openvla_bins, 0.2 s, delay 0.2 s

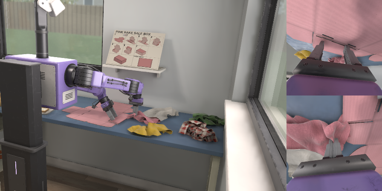R -59 134 1848, -9 97 25, -95 -15 26, 4. L -208 151 1759, 48 87 13, 14 -22 97, 64. Base. Camera 629, 7 -96 -25

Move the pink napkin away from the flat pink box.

132 127 128 128 128 128 10 128 128 128 128 128 128 174 128 128 128
